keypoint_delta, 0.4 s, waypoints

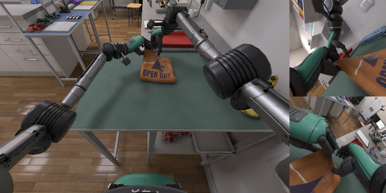R 64 342 611, 1 100 -1, -44 1 90, 44, tips 15 17 124, 21 76 125, 4 76 125, -13 77 121, -28 78 110. L 17 334 583, 56 70 43, -56 71 -43, 3, tips 15 -38 123, 20 -58 125, 4 -55 125, -13 -53 122, -28 -54 109. Base. Head 0 45. Camera 1314, 0 78 63, 100 0 0

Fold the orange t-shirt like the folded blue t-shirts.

R501522500501501497497500505t500500500i500500500m500500500r500500500l500500500 L500507501503497503498503499t503474488i500515494m501509496r500503500l500501500 B500500500 E500500
